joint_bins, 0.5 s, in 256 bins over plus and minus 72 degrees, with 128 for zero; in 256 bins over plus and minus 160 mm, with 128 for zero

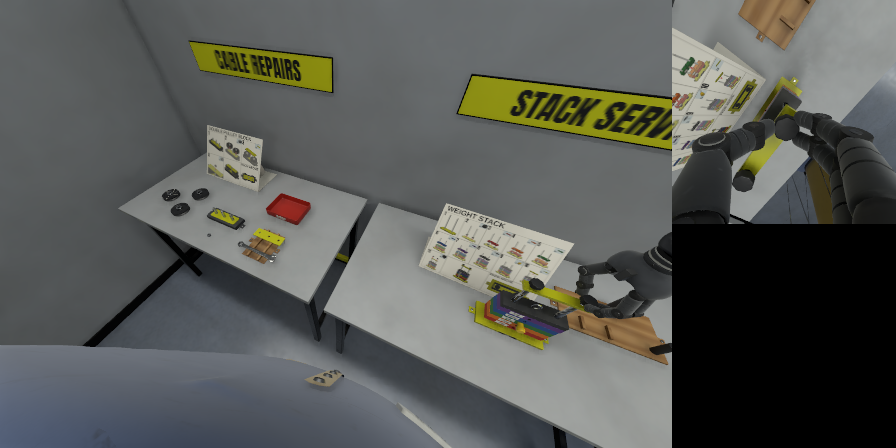R joints 115 65 -126 113 -74 4 -76, 650 -487 291, 0 0 -100, -85 -52 0, 22, tips 0 -22 176, 15 22 178, -15 22 177. Torso joints 892. Base. Camera 127 23 885, 59 29 -75, 43 -90 -1

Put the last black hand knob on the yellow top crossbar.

123 130 134 128 125 126 221 11 128 128 128 128 128 128 128 128 128 129 128 128 128
